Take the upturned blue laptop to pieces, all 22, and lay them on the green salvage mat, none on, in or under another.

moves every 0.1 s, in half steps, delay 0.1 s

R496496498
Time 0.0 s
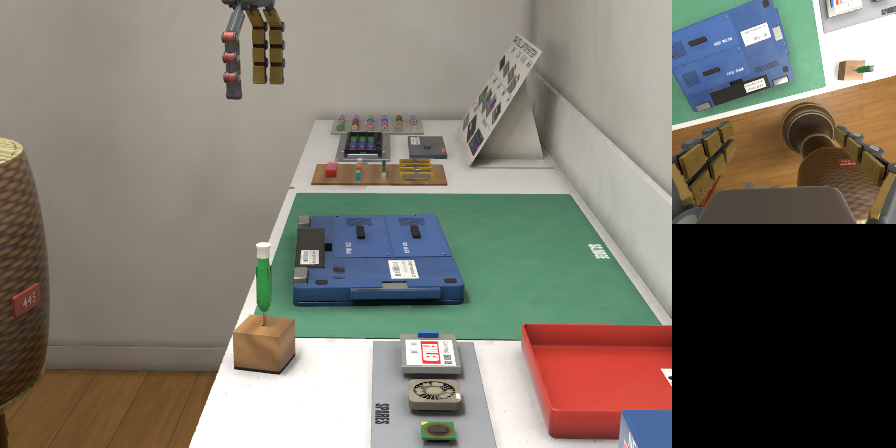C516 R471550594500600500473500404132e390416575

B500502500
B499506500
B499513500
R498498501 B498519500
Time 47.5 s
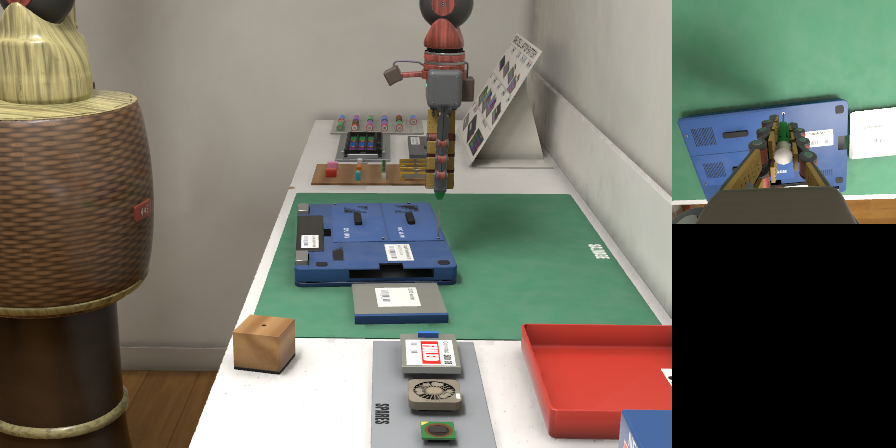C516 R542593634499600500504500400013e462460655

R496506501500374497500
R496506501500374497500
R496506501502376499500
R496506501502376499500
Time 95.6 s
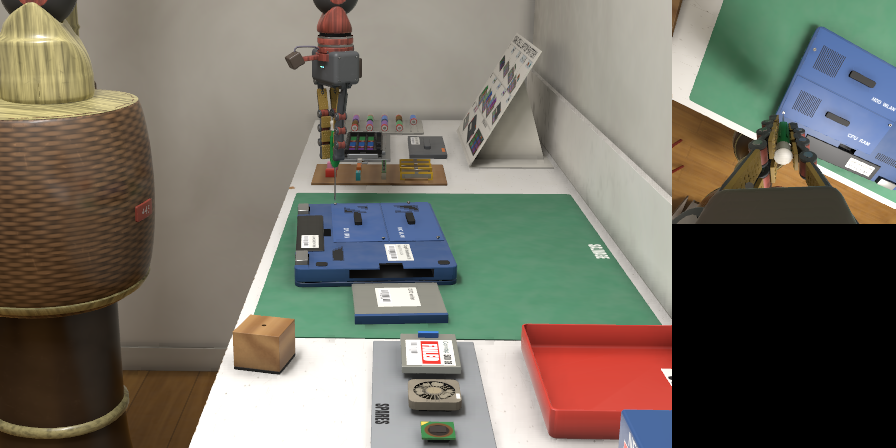C516 R501592690499600500537500407013e438438683

R496496498499624498500
R496496498500622500500
R494496500500622500500
R497498500500624500500
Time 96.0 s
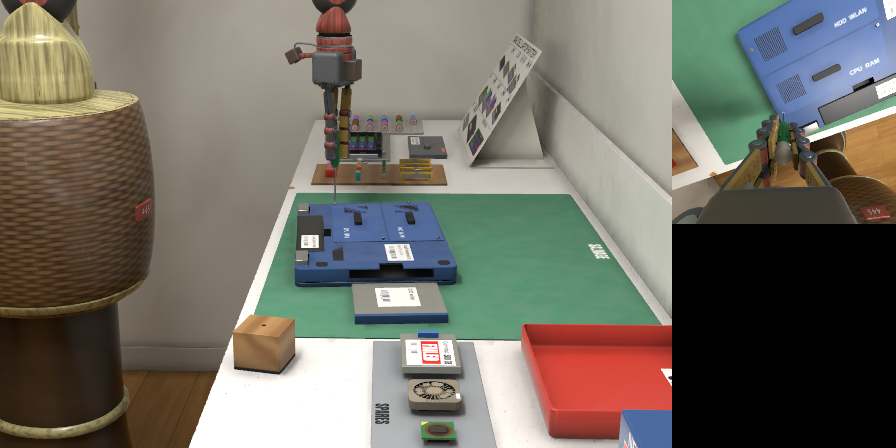C516 R501592690500600500451500413013e438438683

R497498500500624500500
R497498500500622500500
R497498500500622500500
R497498500500620500500
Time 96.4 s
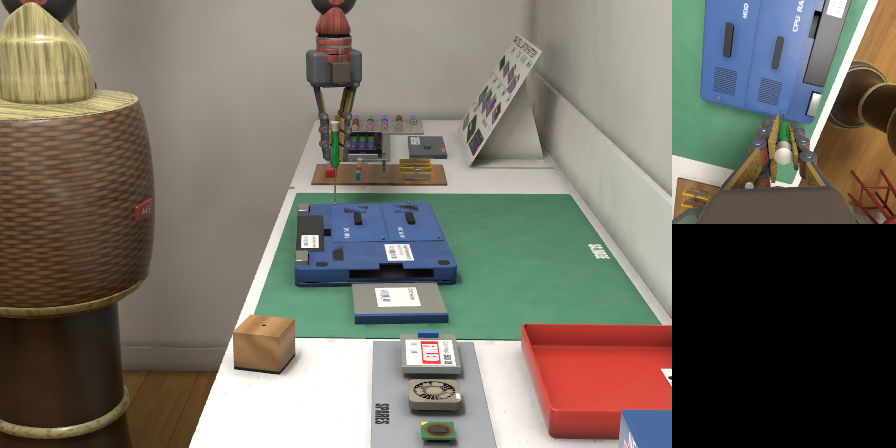C516 R501592690500600501401500483013e438438683

R497502500499608498500
R497506500499588498500
R497504500500552500500
hold
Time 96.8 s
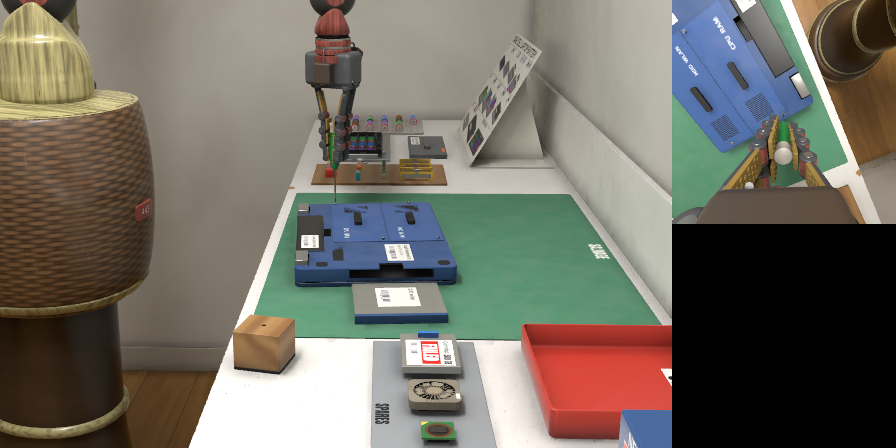C516 R501592691501600500414501551013e438438684

hold
R497504500500500500500
hold
hold
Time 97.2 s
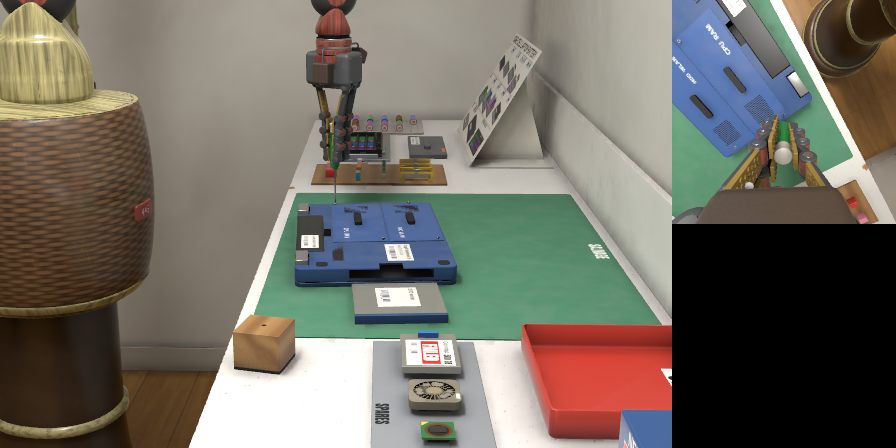C516 R501592691500600500416500555013e438438684

R496502498502450499500
R496502498502402499500
R496502498503382500500
R496502498501380502500
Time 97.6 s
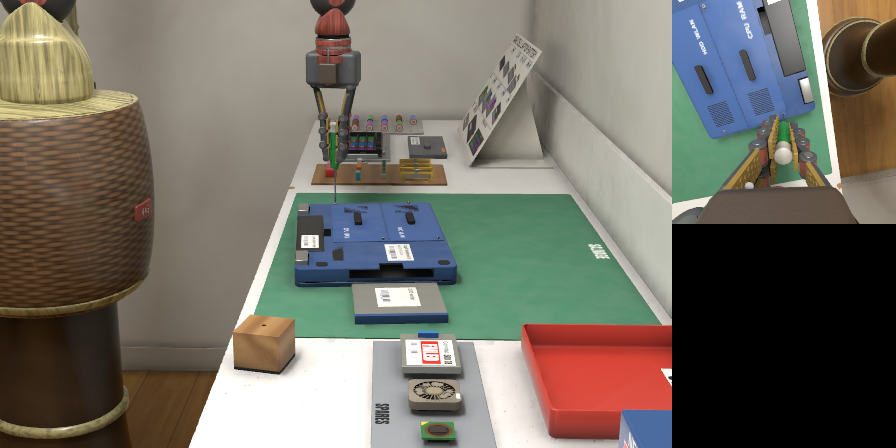C516 R501592691500600500401501514013e438438684

R496502498500378500500
R496502498502378499500
R497502497503378500500
R497502497501378502500
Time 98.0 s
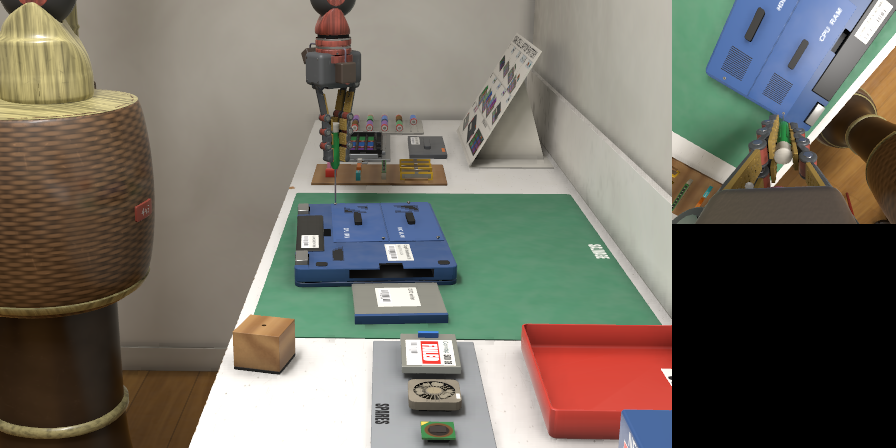C516 R501592690500600500424500435013e438438684

R497502497500378500500
R496502498500376500500
R497502497500378500500
R499502498500378500500
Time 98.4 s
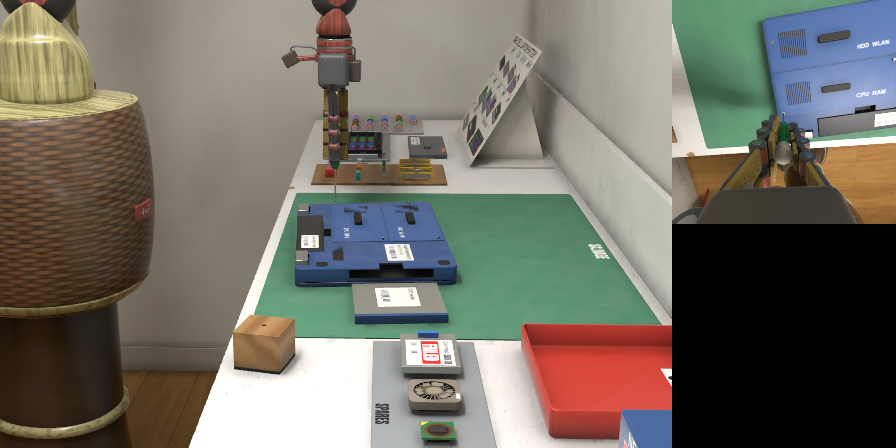C516 R501592690500600500501500400013e438438684

R499502498500378500500
R497502500500378500500
R497502500500378500500
R497502500500378500500
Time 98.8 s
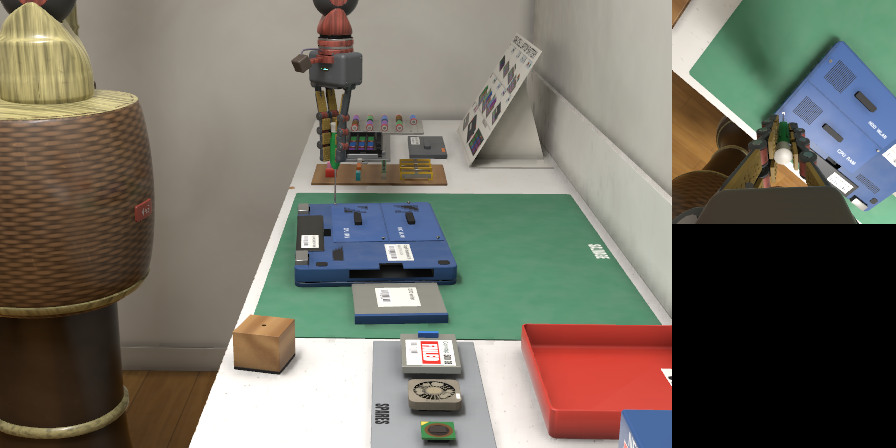C516 R501592690500600500576500435013e439439684

R497502500500378500500
R497502500502378499500
R497502500502376499500
R496502501500376500500
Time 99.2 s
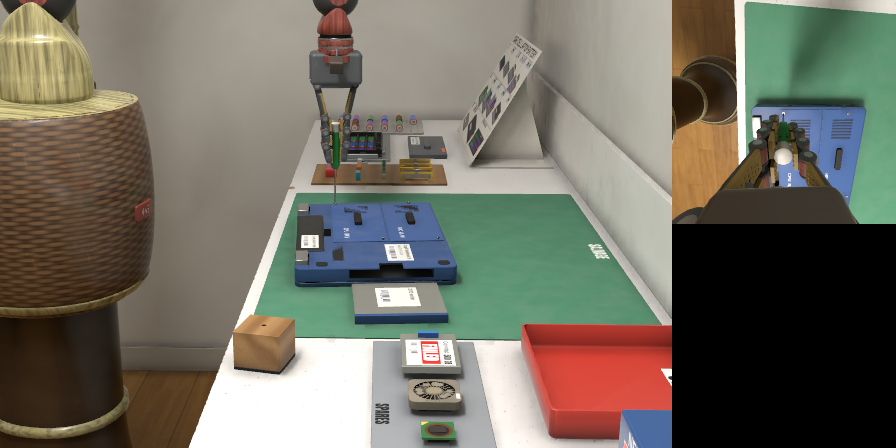C516 R501592690500600500599500516013e439439684

R496502501500378500500
R494502500500386500500
R496496498503426500500
R496492498503478500500
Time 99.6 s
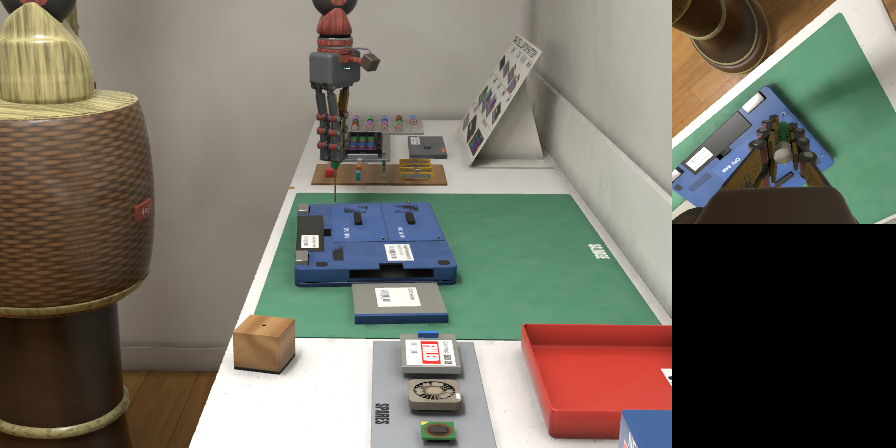C516 R501592691500600499556501583013e439439684

R497490497500542500500
R497492497500592500500
R497496497500618500500
R497496497500622500500
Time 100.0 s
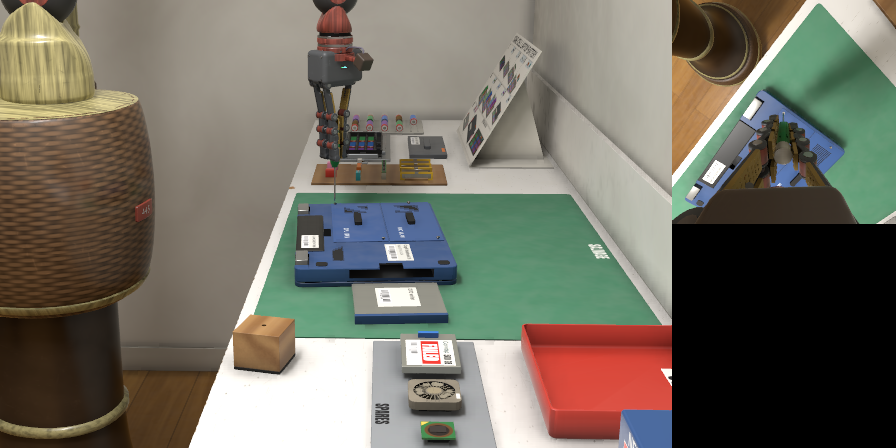C516 R501592691500600500583500555013e438438684

R499496498500622500500
R499496498500624500500
R497498497498624501500
R497496497498622501500
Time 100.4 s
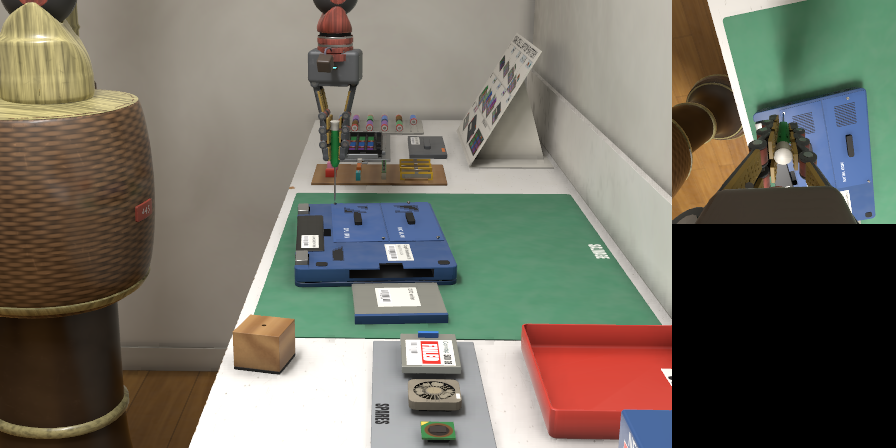C516 R501592690500600500595500470013e438438684

R496496498500622500500
R496496498499624498500
R496496498500624500500
R496496498500622500500
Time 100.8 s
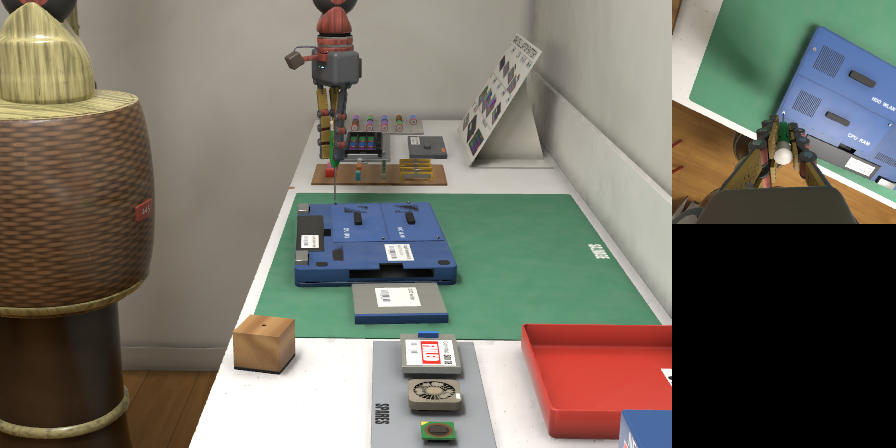C516 R501592690500600500537500407013e438438684

R496496498500622500500
R496498498500624500500
R497498500500624500500
R497496500500622500500
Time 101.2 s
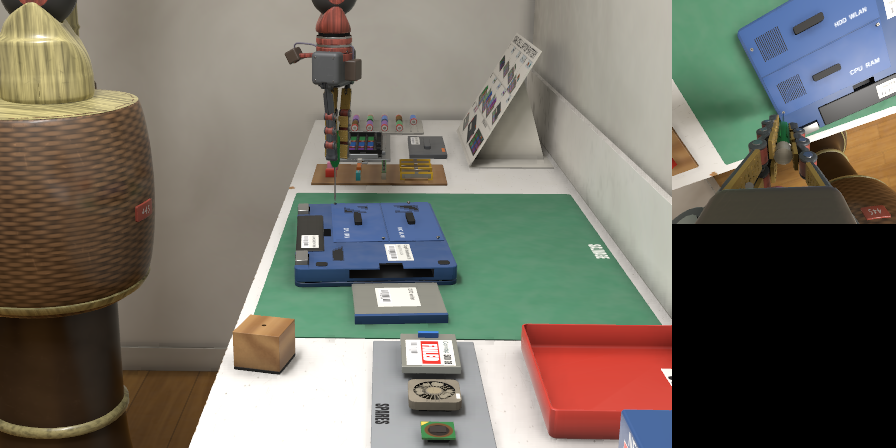C516 R501592690500600501451500413013e438438683

R496496501500622500500
R494496500500624500500
R497498500500624500500
R499500498500620500500
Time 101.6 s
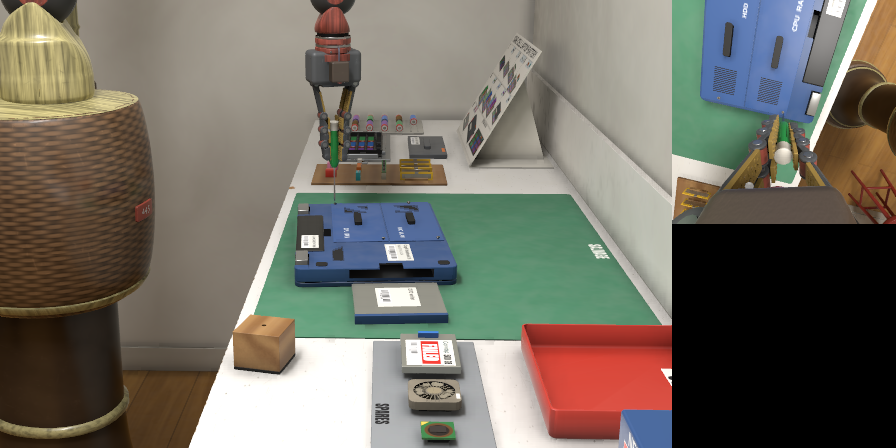C516 R500592690500600501401500483013e438438683

R498504501500606500500
R497506500500588500500
R497504500499552498500
R497504500500520500500
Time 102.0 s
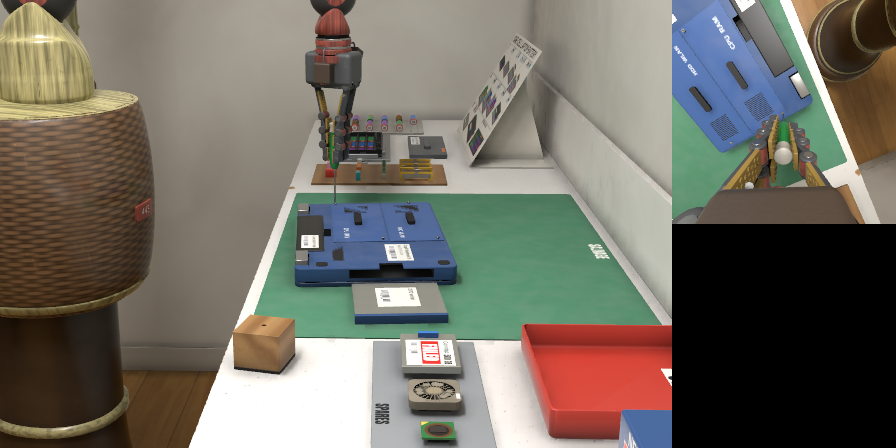C516 R501592691500600500414500551013e438438684

hold
hold
R497502497502450499500
R496502495502402499500
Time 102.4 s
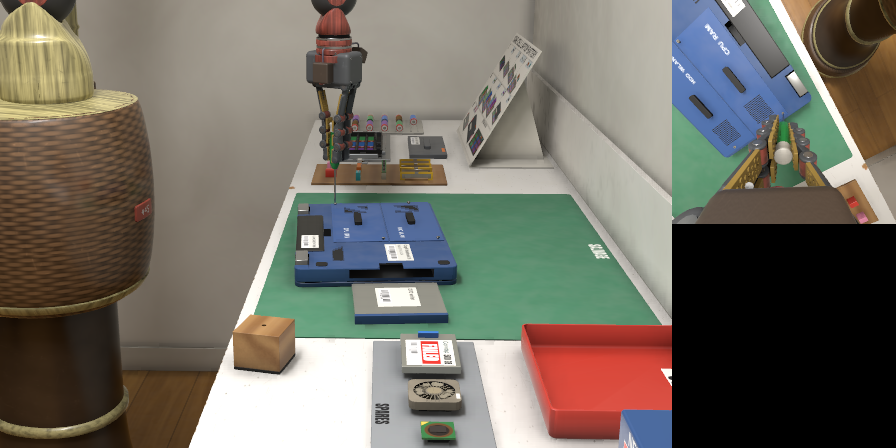C516 R501592691500600500415500552013e439438684

R496502495502380499500
R497502497499380498500
R497502497499378498500
R497502497502378499500
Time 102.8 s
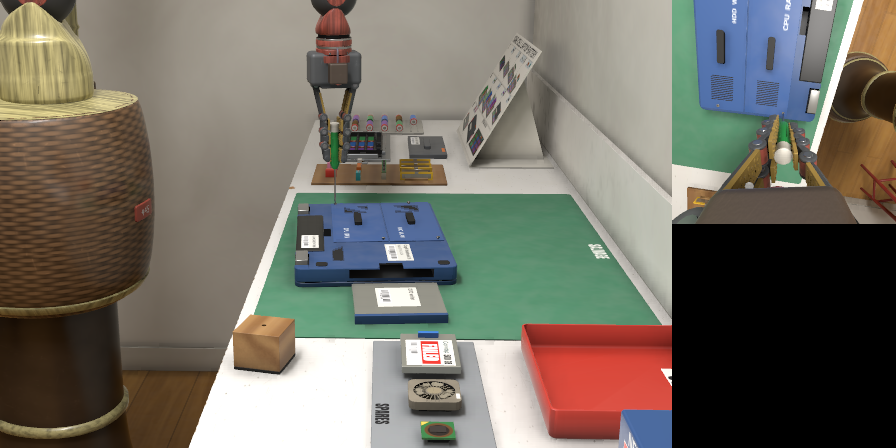C516 R501592690500600500404500472013e438438684

R497502497502378499500
R497502497502378499500
R499502498500376500500
R499502498500378500500
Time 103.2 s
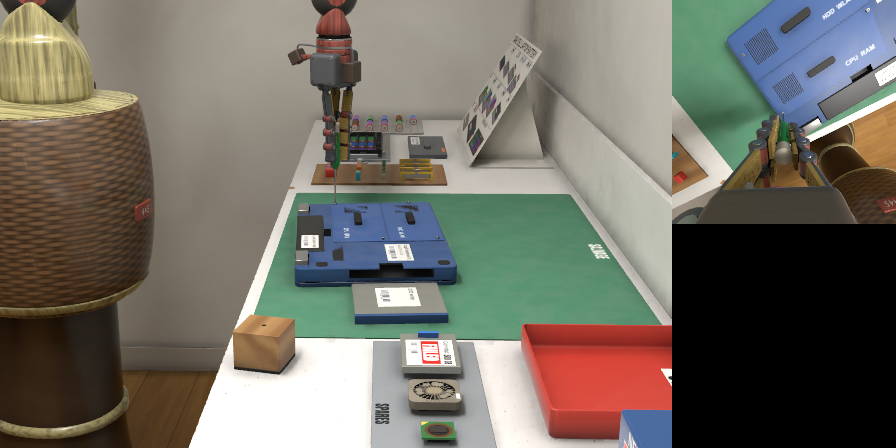C516 R501592690500600501459500409013e438438683

R499502498502378499500
R497502500502378499500
R497502500502378499500
R497502500500378500500
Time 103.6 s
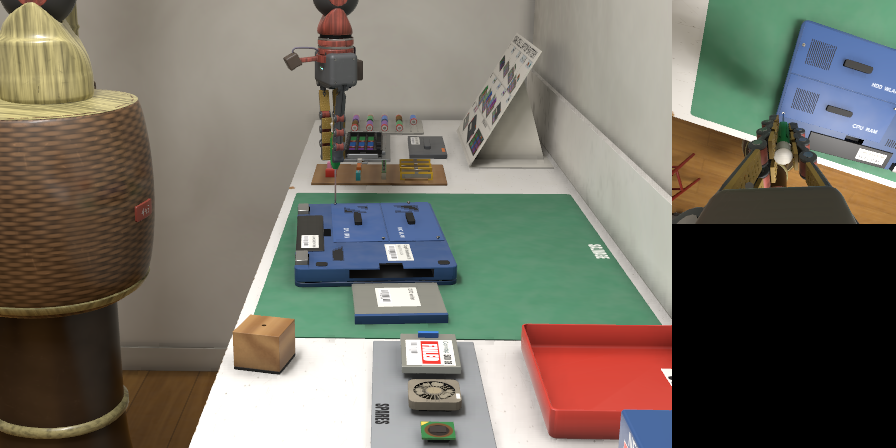C516 R501592690499600500542500409013e439439683

R497502500500378500500
R497502500502376499500
R497502500502376499500
R497502500500378500500
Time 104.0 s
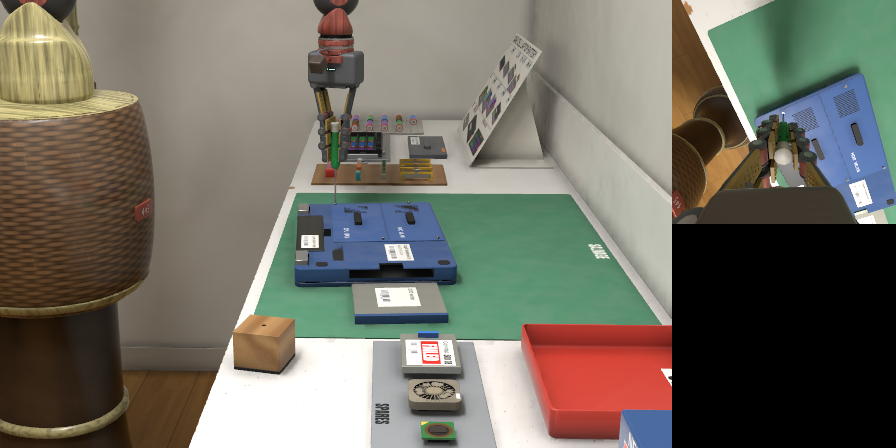C516 R502592690500600500596500474013e439439684

R496502501500378500500
R494504500500378500500
R494504500502378499500
R494502500502386499500
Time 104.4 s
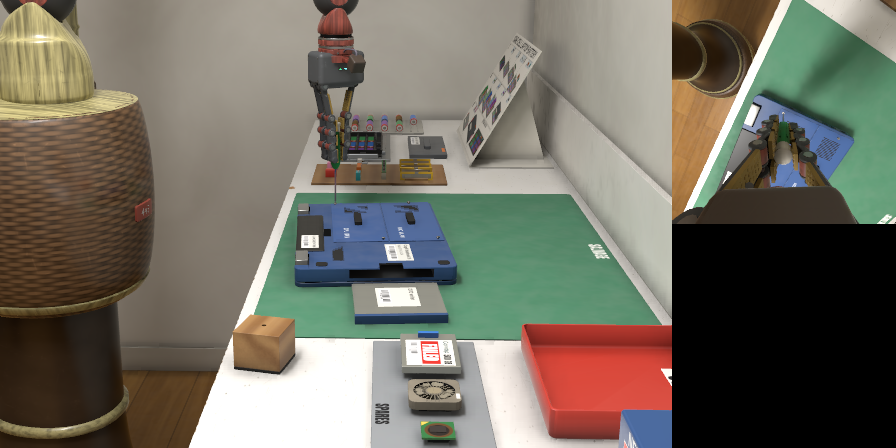C516 R502592691500600499583501556013e439439684

R496496498500426500500
R496492498500478500500
R496490498500542500500
R497492497500592500500
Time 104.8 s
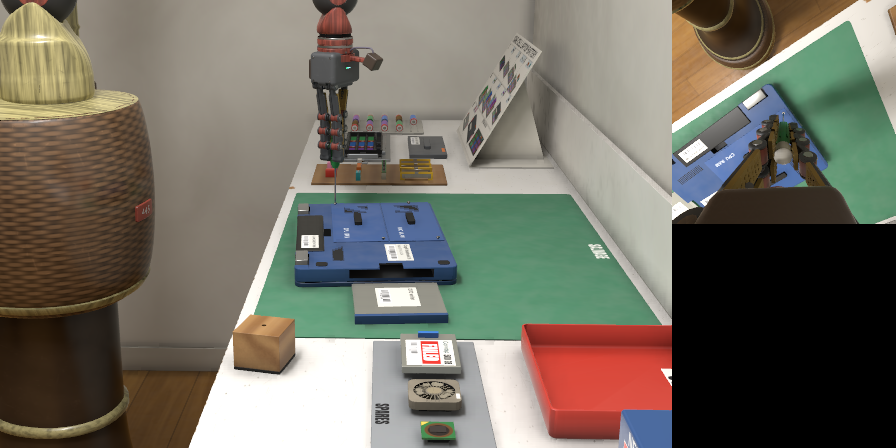C516 R501592691500600500557500582013e438438684

R497496497500616500500
R497498497500622500500
R497496497500624500500
R497496497500624500500
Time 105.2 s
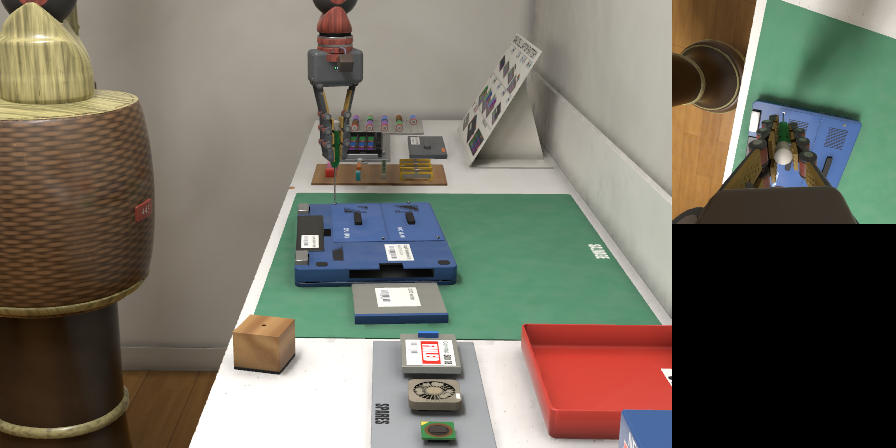C516 R501592690500600500599500514013e438438684

R497496497500622500500
R496496498498622501500
R496496498498624501500
R499496498500624500500
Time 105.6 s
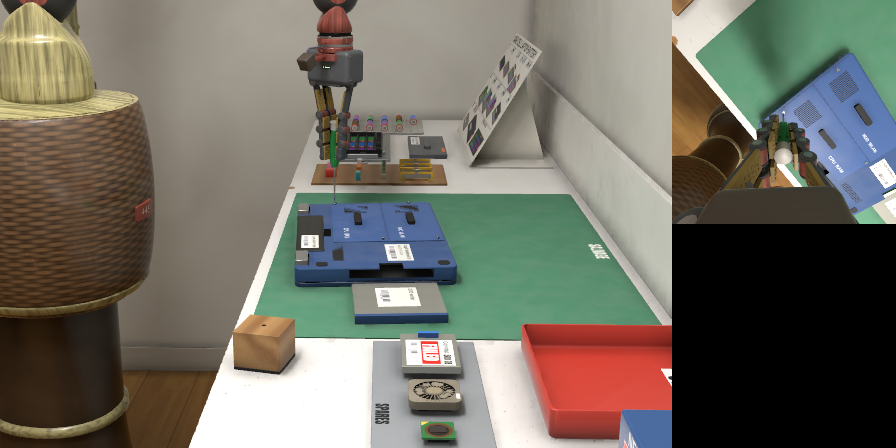C516 R501591690499600500573500432013e438438683

R497498497500622500500
R496498498500622500500
R496496498500624500500
R497496500499624498500
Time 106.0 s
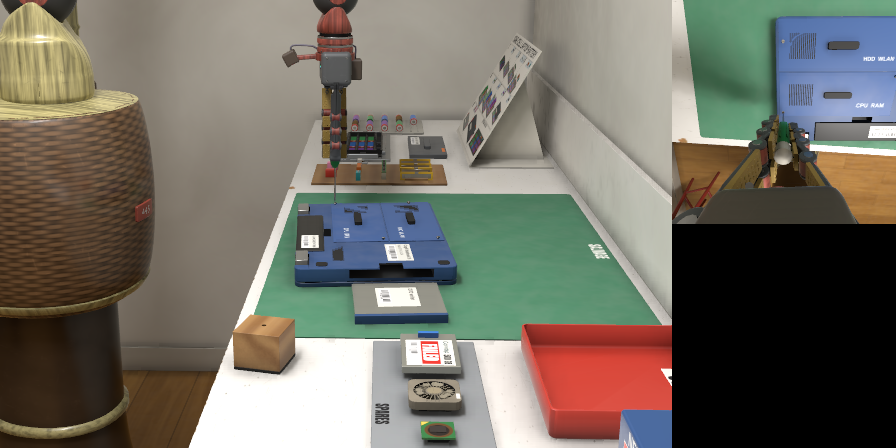C516 R501592690499600500493500400013e438438683

R494496500500622500500
R494496500500622500500
R497496500500624500500
R497496500500624500500
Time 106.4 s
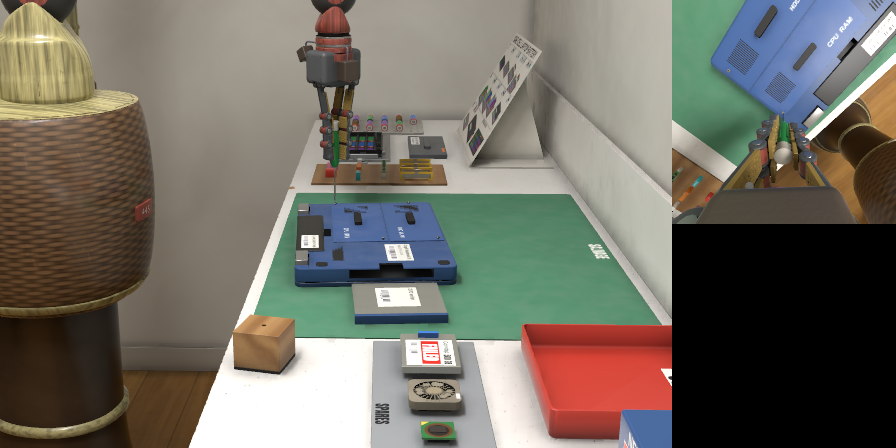C516 R501591690500600500418500442013e438438683

R497498500500624500500
R497500500500620500500
R497504500500606500500
R498506501500586500500
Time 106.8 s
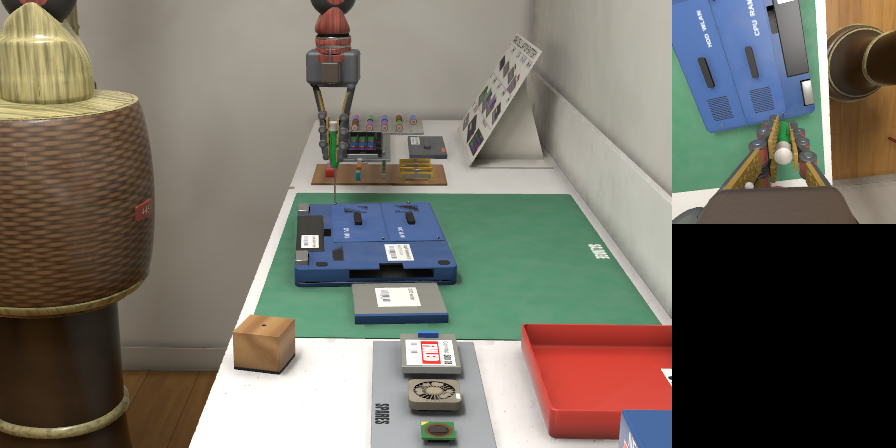C516 R501592690500600501403500525013e438438683

R497504500500552500500
hold
hold
R497504500500500500500
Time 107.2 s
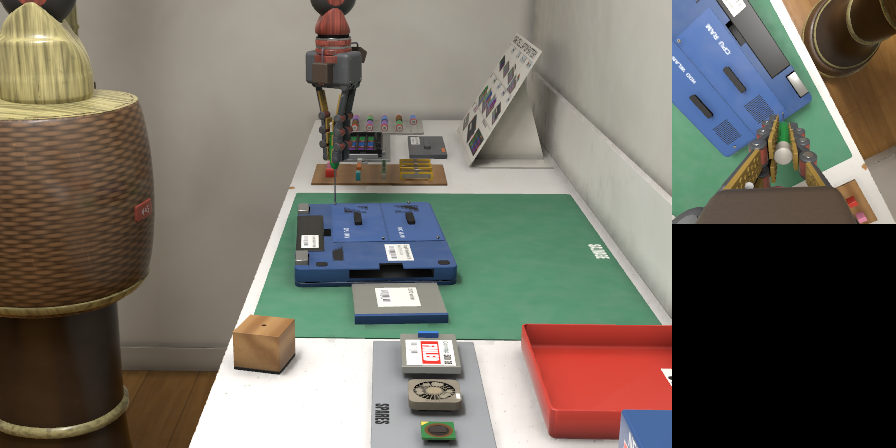C516 R501592691500600500416500554013e438438684

hold
hold
R496502498502450499500
R497502497502402499500
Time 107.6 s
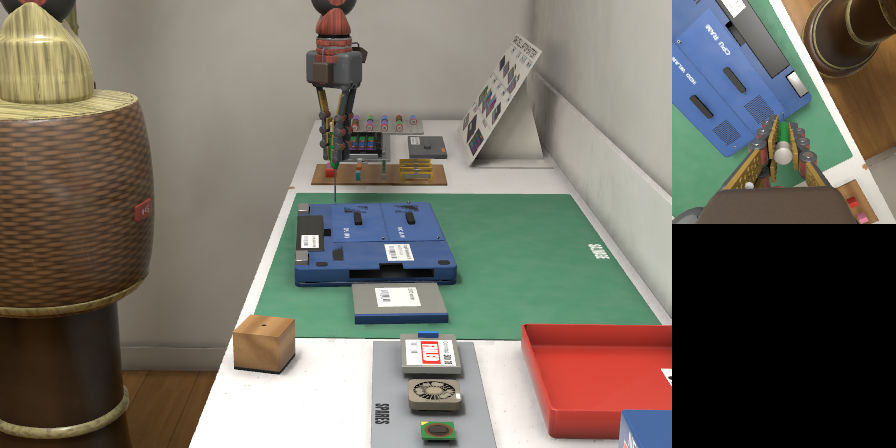C516 R501592691500600500415500552013e439438684

R496502495502380499500
R497502497502380499500
R497502497502378499500
R497502497500378500500
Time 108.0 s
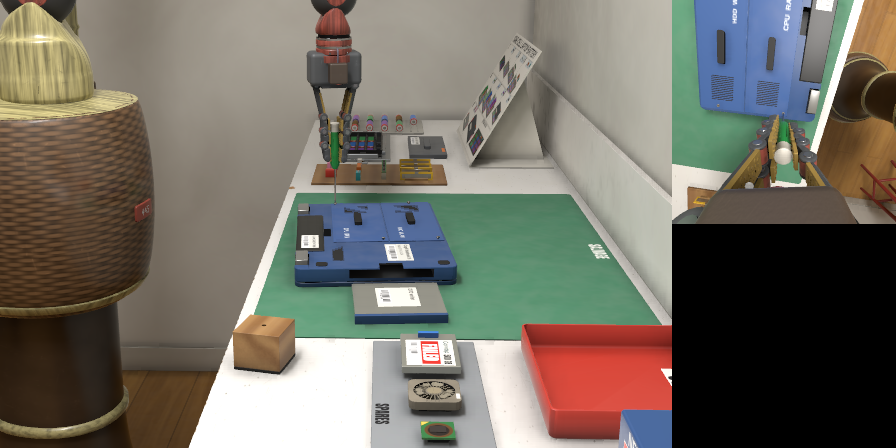C516 R501592690500600500404500472013e438438683

R497502497500378500500
R496502498502378499500
R496502498502378499500
R497502497502378499500
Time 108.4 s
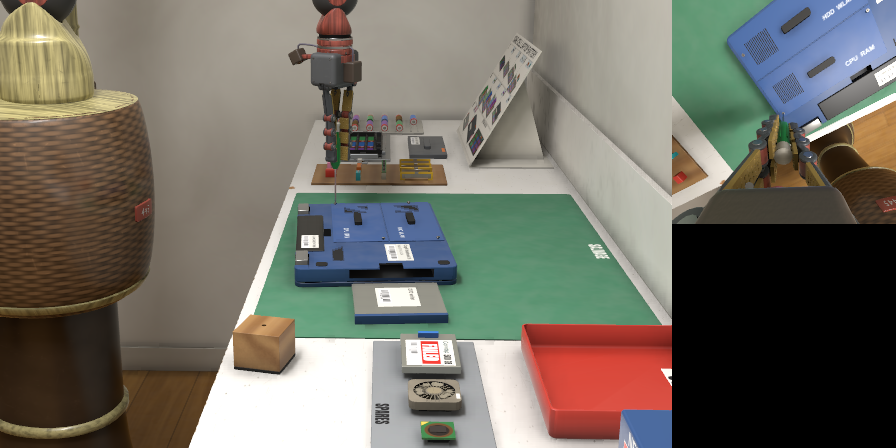C516 R501592690500600500459500409013e438438683

R499502498500378500500
R497502500500378500500
R497502500500376500500
R497502500500376500500
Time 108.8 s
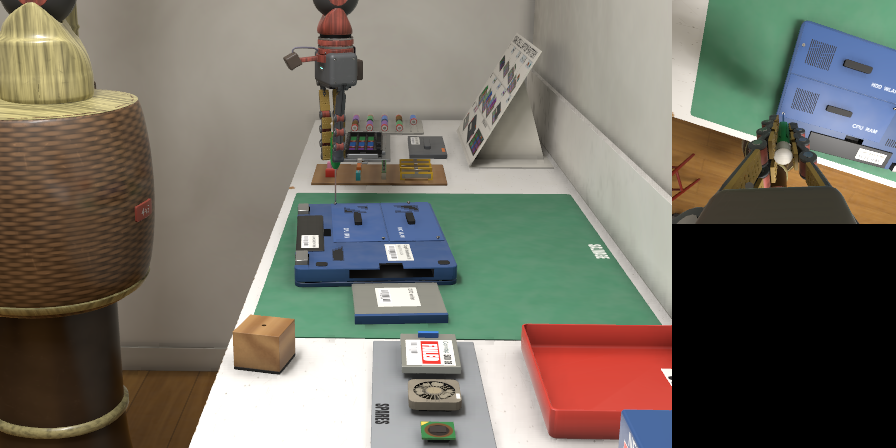C516 R501592690500600500542500409013e439439683

R497502500500378500500
R497502500500378500500
R497502500500378500500
R496502498500378500500
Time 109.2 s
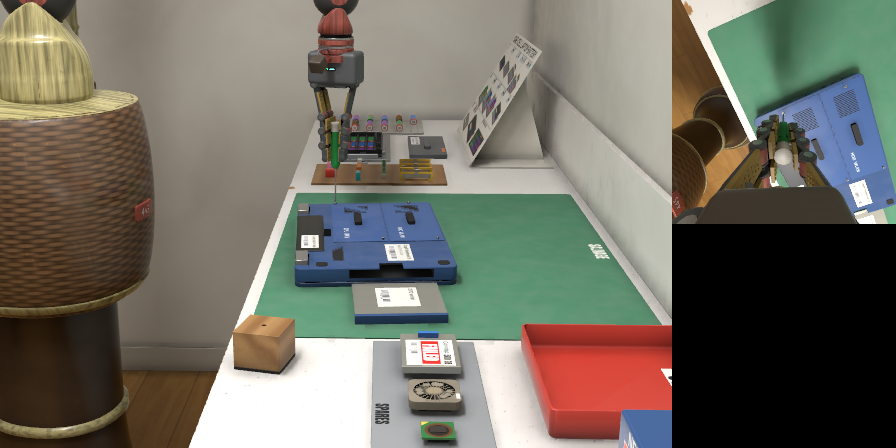C516 R502592690500600500596500474013e439439684

R496502498502378499500
R496502498500378500500
R494504500500378500500
R494504500499386498500
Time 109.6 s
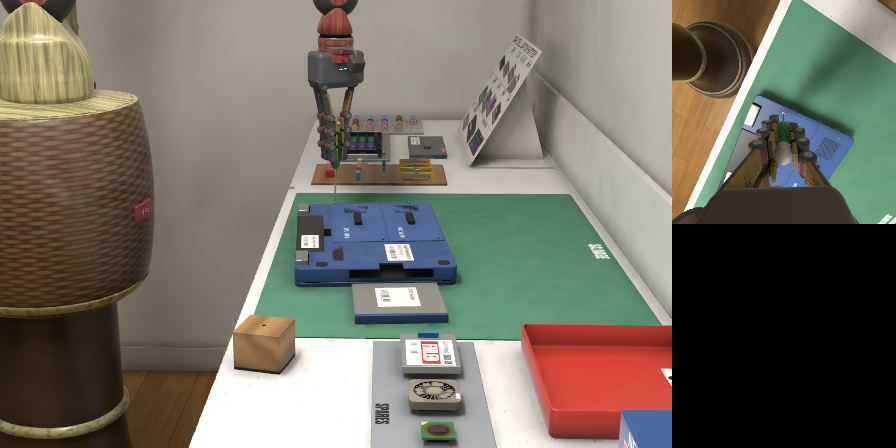C516 R502592691500600500583500556013e439439684

R494504500500426500500
R496504498500468500500
hold
hold
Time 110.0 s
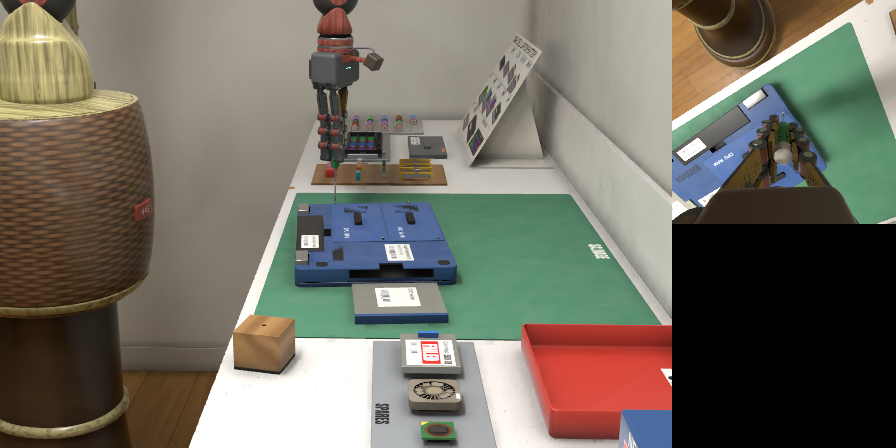C516 R501592691500600500551500586013e439439684

hold
R496488498
R495474491500504500500
R493464461500528500500
R482468425500554500500
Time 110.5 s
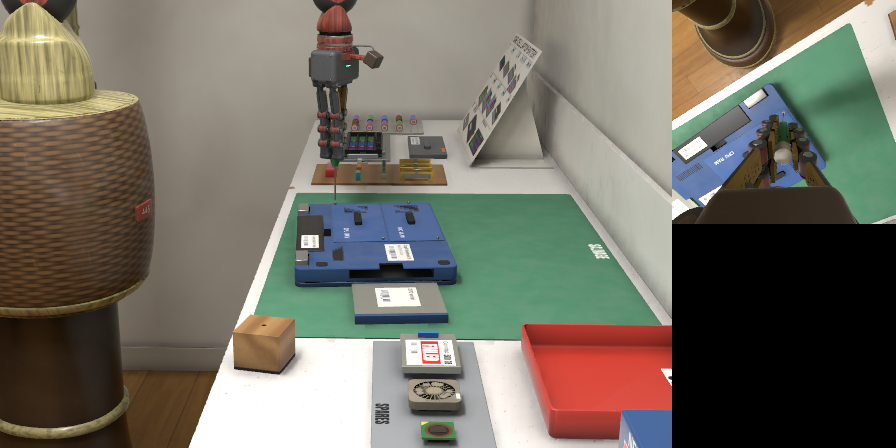C516 R501590690500600500552500585013e437437684

R480476398500572500500
R480484385500580500500
R480490380498582501500
R479492378497584500500
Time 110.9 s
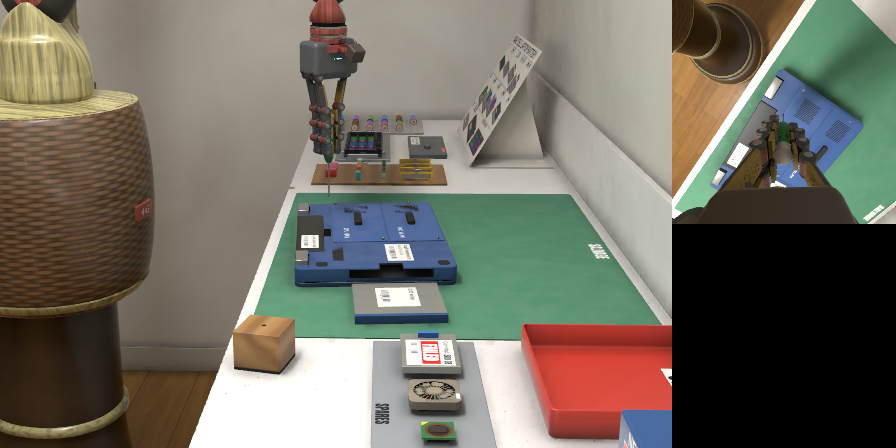C516 R498585671500600501585499552013e432434674

R479492378496586501500
R477490377497588503500
R477492377498588501500
R479494375497588500500
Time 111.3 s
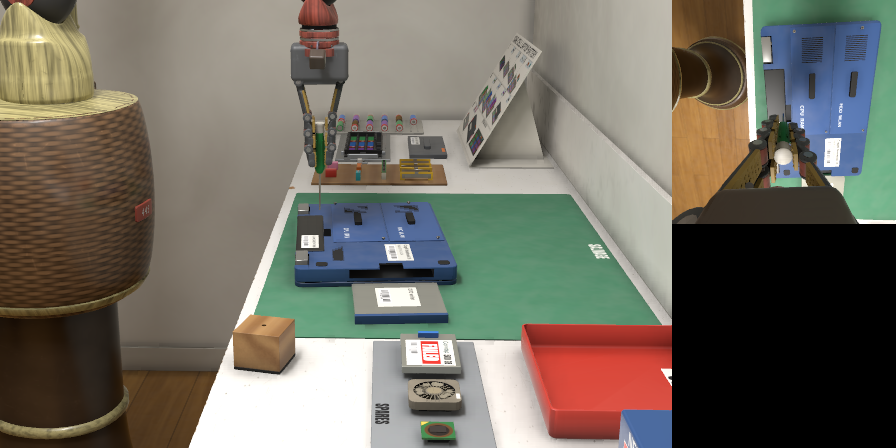C516 R494584646500600501600500492013e430433662

R479494375497586500500
R480494374498586501500
R479494375498586501500
R479496375497588503500
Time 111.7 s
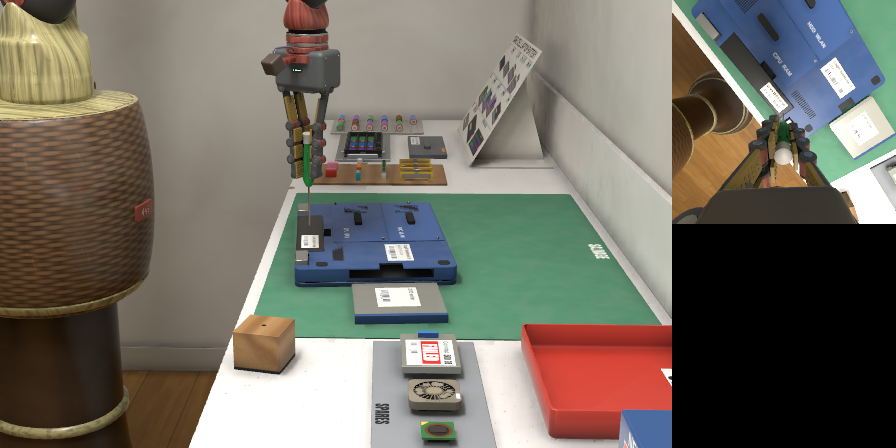C516 R489584620500600501576501435013e428434650

R480496377496588501500
R480496377497586500500
R480496377497586500500
R479498375498588501500
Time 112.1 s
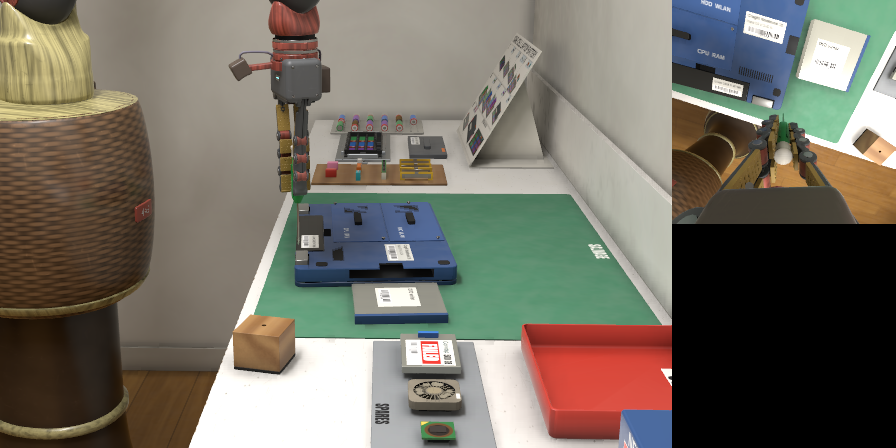C516 R485583594500600501523501403013e427437637

R480496377498588501500
R480496377498586501500
R479498378498586501500
R480498380496586501500
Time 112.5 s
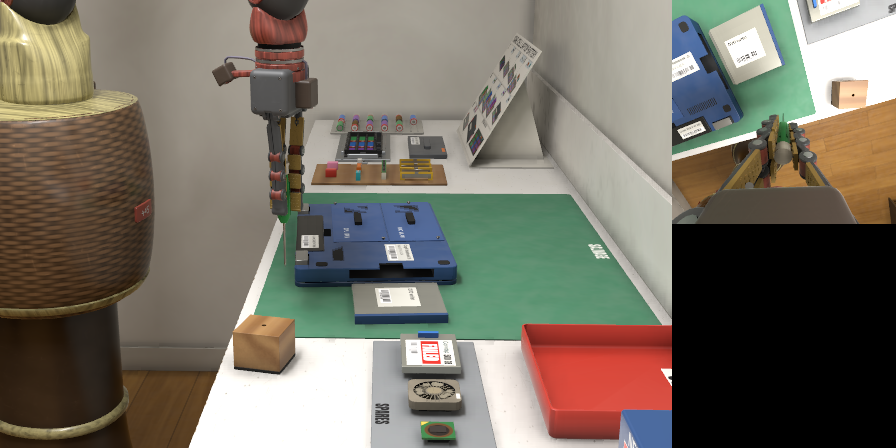C516 R481583568500600502461502408013e426443624

R481498384496584501500
R482498391497578500500
R485500407497568500500
R487502427497554500500
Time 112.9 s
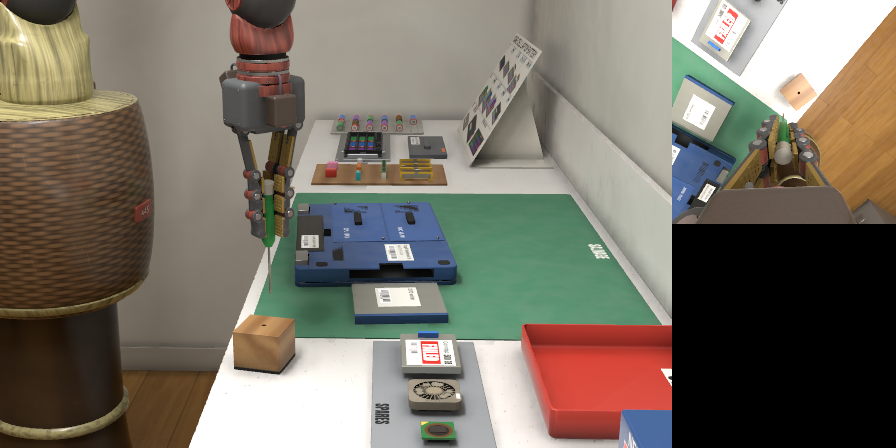C516 R477584543500600501415501447013e425451611

R493500458497532500500
hold
hold
hold
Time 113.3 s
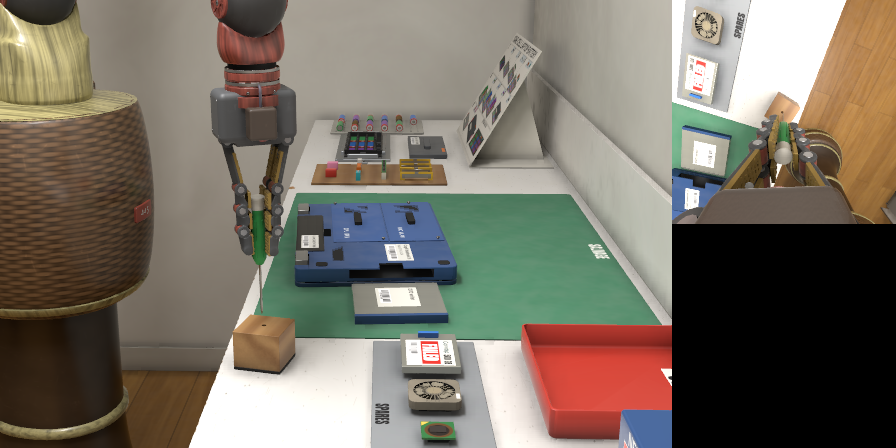C516 R475585532500600501404501471013e425456605

hold
hold
R500496503
R501496504
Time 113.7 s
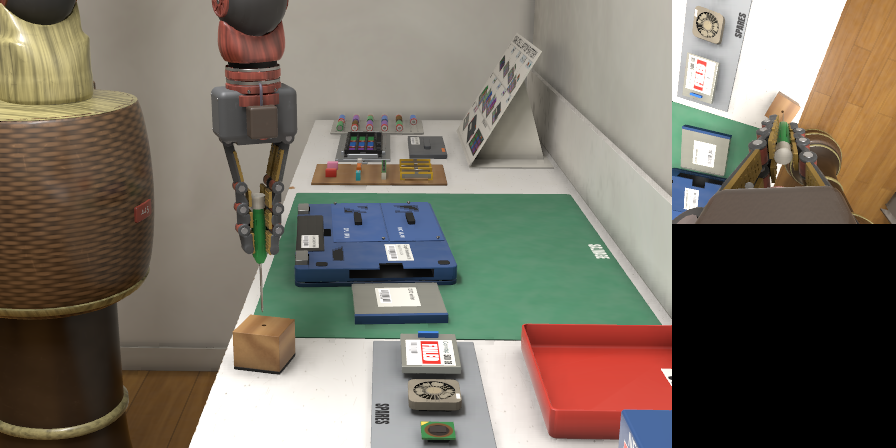C516 R475585533500600500405500470013e425456605

hold
hold
hold
R498506504
